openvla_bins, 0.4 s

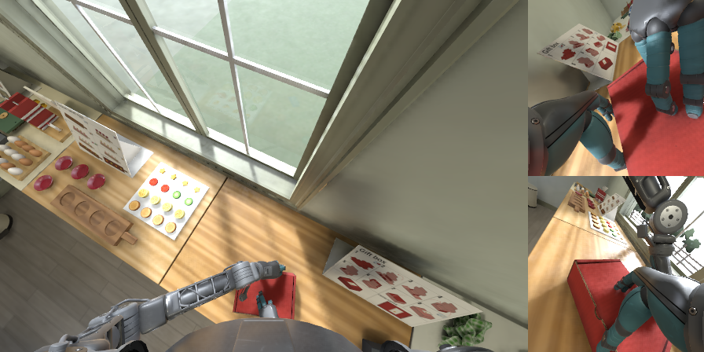R 9 551 725, -4 31 95, -47 -84 26, 96, tips 15 -10 124, 25 100 126, 6 106 124, -10 40 66. L 28 421 807, 0 27 96, -100 -3 0, 73, tips 15 -4 125, 23 -92 126, 6 -92 125, -10 -40 65. Base. Head 0 69. Camera 964, 0 -36 -93

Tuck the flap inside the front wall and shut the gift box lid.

131 126 122 128 128 128 254 128 128 128 127 130 127 128 127 128 128 128 128 128 122 119 128 128 128 214 128 128 128 128 128 128 128 128 128 128 128 128 128 128 128 128 128
